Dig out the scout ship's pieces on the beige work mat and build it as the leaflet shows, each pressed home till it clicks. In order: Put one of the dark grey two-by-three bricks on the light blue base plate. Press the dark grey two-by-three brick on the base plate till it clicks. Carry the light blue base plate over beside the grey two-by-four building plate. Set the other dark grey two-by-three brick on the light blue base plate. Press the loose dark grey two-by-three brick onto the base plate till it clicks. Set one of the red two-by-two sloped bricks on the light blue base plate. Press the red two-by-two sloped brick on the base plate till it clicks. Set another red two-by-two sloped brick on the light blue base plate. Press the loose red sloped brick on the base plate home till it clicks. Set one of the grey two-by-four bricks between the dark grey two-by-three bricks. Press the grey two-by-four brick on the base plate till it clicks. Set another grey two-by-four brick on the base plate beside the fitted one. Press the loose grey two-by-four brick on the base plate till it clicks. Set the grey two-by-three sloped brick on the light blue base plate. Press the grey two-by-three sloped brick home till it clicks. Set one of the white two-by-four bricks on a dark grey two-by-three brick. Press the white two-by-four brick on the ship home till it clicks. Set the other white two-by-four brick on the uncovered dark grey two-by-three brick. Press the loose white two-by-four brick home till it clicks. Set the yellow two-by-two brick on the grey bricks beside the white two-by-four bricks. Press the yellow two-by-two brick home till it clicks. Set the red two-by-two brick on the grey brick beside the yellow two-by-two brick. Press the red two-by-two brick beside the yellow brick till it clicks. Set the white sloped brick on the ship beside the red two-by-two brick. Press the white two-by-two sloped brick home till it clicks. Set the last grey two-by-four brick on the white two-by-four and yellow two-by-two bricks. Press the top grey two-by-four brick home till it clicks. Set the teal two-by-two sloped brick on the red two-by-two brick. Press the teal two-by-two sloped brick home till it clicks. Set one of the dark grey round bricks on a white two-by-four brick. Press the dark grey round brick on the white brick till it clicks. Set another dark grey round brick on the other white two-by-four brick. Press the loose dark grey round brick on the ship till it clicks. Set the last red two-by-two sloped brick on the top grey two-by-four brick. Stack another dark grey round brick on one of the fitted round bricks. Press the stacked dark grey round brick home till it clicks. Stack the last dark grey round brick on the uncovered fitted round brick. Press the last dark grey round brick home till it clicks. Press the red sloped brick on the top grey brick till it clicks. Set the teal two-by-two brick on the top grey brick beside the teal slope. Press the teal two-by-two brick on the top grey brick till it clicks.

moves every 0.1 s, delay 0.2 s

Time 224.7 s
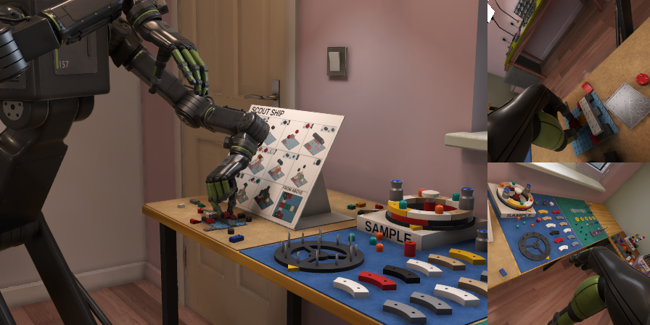C510 R468516564500600500591500458096t515488623i521606624m504606625r487607622l472604602e392499529 L488596623511598483583500556004t515466624i516440625m506456564r490458558l479459552e464539703

hold
hold
L499500502t501491498i501509498
L498500502t501493498i501508498r500499499l500500499
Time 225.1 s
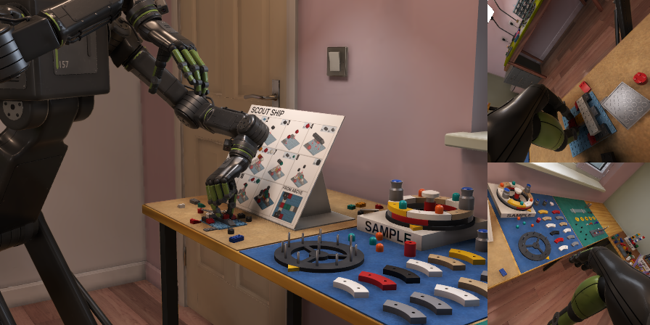C510 R468516564500600500591500458096t515488623i521606624m504606625r487607622l472604602e392499529 L488597624512598482583500556004t515466624i516440625m506456564r490458558l479459552e463539703

hold
Lt501491497i501509497
Lt502489497i502510497m500499499
Lt502488496i502512496r500500499
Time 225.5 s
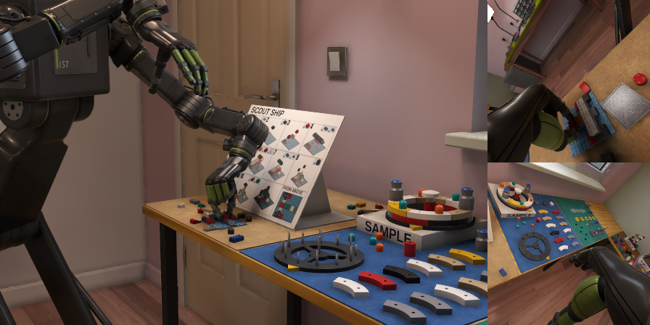C510 R468516564500600500591500458096t515488623i521606624m504606625r487607622l472604602e392499529 L488597624512598483583500556004t515466624i516440626m506456564r490457557l478459552e463540704

Lt501493498i501507498
L499499501t500498499i500502499m500501500
L499498501t500501500i500499500m500501501r500500501
Lt500503500i499497500
L500498501t500504500i499496500
L500497501t500503500
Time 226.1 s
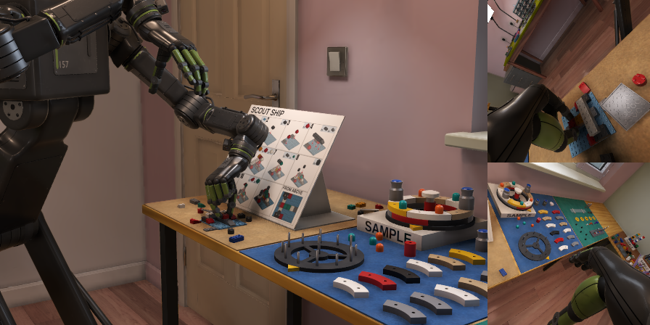C510 R468516564500600500591500458096t515488623i521606624m504606625r487607622l472604602e392499529 L488597624511598483583500556005t515467624i516439626m506456564r490457557l478459551e463540704

L500495500501499500500m500500502r500501502l500501501
L500492499506499504500l500501504
L502490499511500507500m500501507r500503504l500501503
L507492502512500508500r500503504l501501505
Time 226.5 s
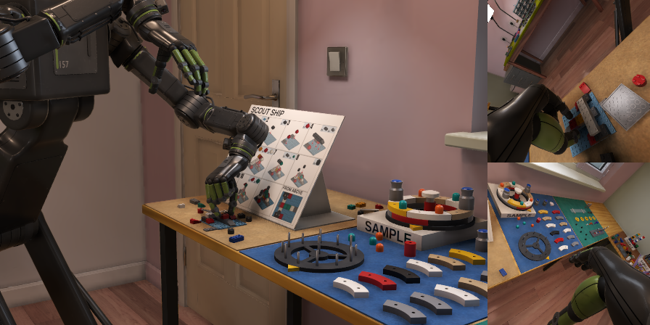C510 R468516564500600500591500458096t515488623i521606624m504606625r487607622l472604602e392499529 L488596624511598485583500556010t515471624i515435626m506456565r490458558l478459552e464538702

L512495505510500506500m500500504r500502504l501501504
L509497505505500503500m500500502l501501504
Lm500500502r500500502l500500502
L499499502500500500500r500500502
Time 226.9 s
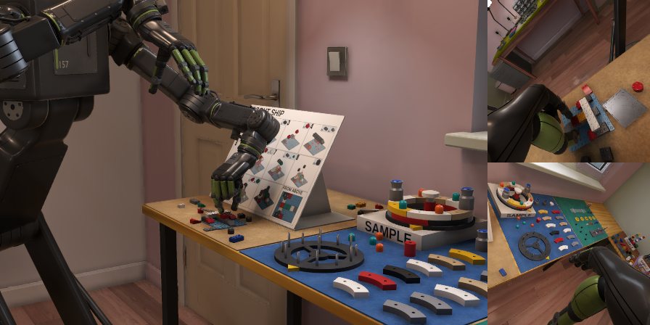C510 R468516564500600500591500458096t515488623i521606624m504606625r487607622l472604602e392499529 L491594625500600500583500556010t515471624i515435626m506457571r490461563l479461558e468534694

Lm500500502l500500501
Lm500499502r500499501
L499501501r500499501
L499504502
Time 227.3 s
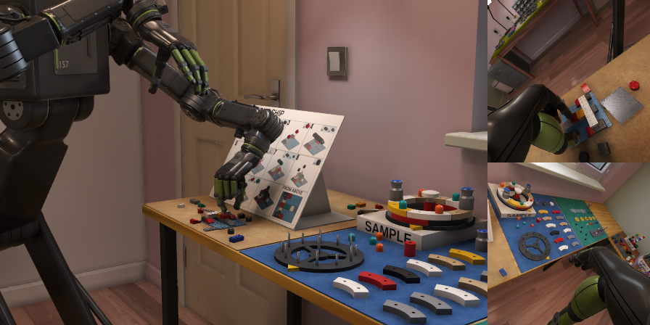C510 R468516564500600500591500458096t515488623i521606624m504606625r487607622l472604602e392499529 L492594626500600500583500556010t515471624i515435626m507457573r490461565l478461559e468534694

L500509504
L501513506
L502517508
L502519508
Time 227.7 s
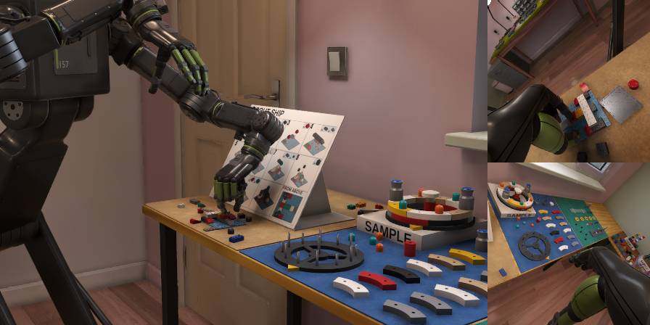C510 R468516564500600500591500458096t515488623i521606624m504606625r487607622l472604602e392499529 L492595626500600499583501556010t515471624i515435625m507456574r490460566l478461560e468534694

L502520505
L501518503
L501510503
L500501503
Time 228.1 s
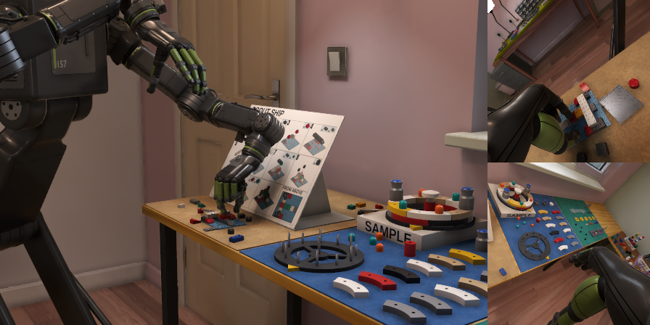C510 R467516564501600500591499458096t515488623i521606624m504606625r487607622l472604602e392499529 L491596626498600498583503556009t515471624i515437624m507456574r490460566l478461560e468534692

L500495503e503497506
L499492502i500499501
L498492501
L497495501
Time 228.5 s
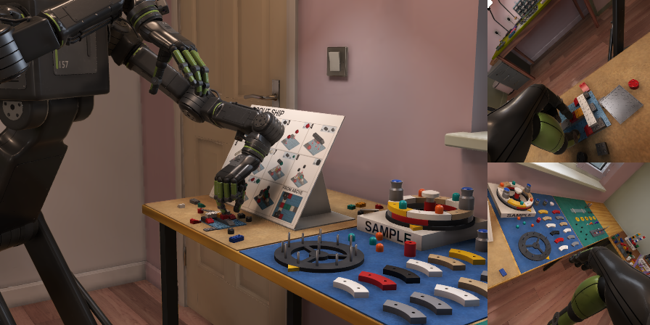C510 R469517564500600500591500458096t515488623i521606624m504606625r487607622l472604602e392499529 L492595626499600500583501556010t515471624i515435626m507456574r490460566l478461560e469533694

Li500501499
hold
hold
hold
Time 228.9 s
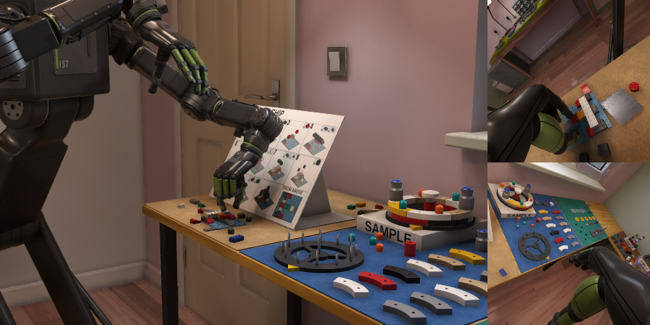C510 R468516564500600500591500458096t515488623i521606624m504606625r487607622l472604602e392499529 L491593626500600500583500556010t515471624i515436625m507456574r490460566l478461560e469533695

L500500501
hold
L499499502
hold
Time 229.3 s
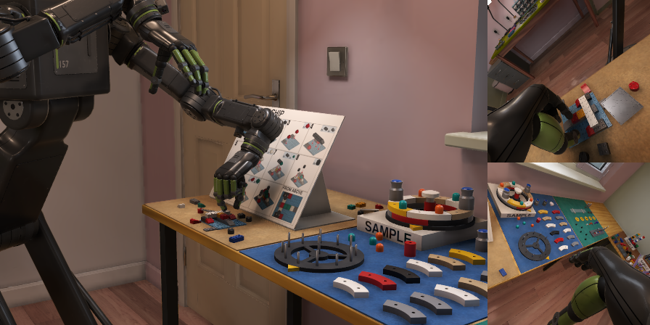C510 R468516564500600500591500458096t515488623i521606624m504606625r487607622l472604602e392499529 L492593626500600500583500556010t515471624i515436625m507456574r490460566l478461560e469533695

hold
hold
L493498508t500501500i500498500
L485496517
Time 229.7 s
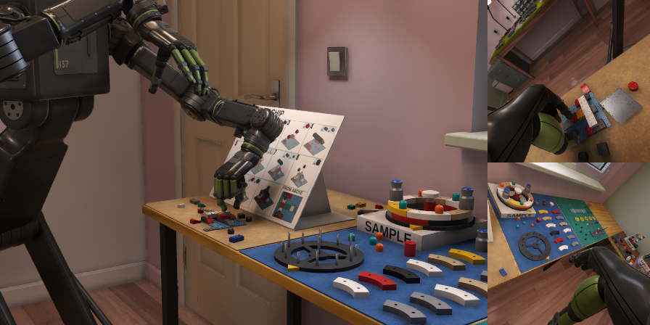C510 R468516564500600500591500458096t515488623i521606624m504606625r487607622l472604602e392499529 L491593627500600500583500556010t515471624i515436625m507456574r490460566l478461560e469533695

L477496528
L471496535500501500500
L468498538
L468500538
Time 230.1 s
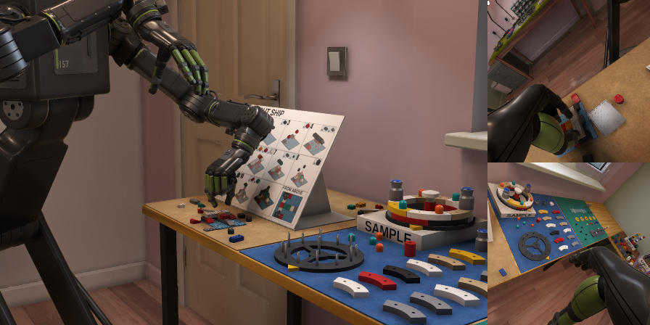C510 R468516564500600500591500458096t515488623i521606624m504606625r487607622l472604602e392499529 L482592637501600500583500556012t515472624i515434625m507456574r490460566l478461560e465537710

L468502537
L468503537
L468506536
L470507535
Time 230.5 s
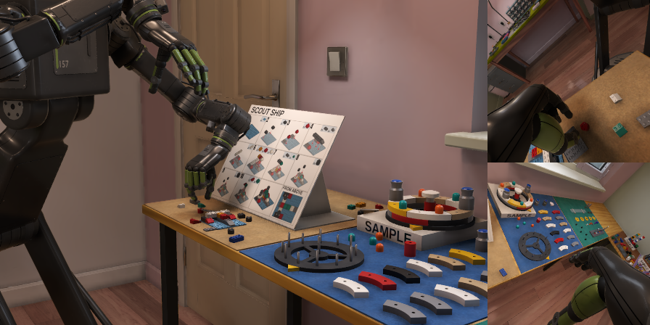C510 R468516564500600500591500458096t515488623i521606624m504606625r487607622l472604602e392499529 L468593653501600500583500556012t515472624i515434625m507456574r490460566l478461560e457537730

L475507529500501501500
L482506521
L491503510
L497500503
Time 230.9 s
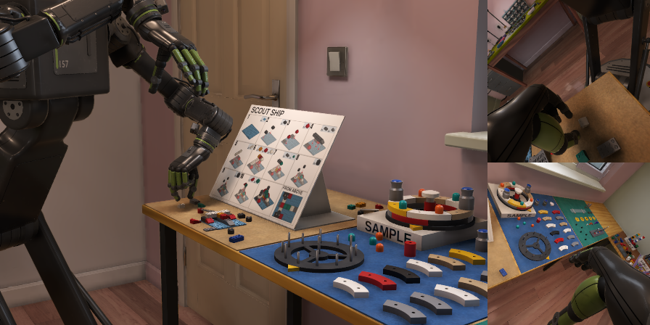C510 R468516565500600500591500458096t515488623i521606624m504606625r487607622l472604602e392499529 L458596665500600500583500555012t515472624i515434625m507456574r490460566l478461560e451534743

hold
hold
L500506499500499499500
L500512499
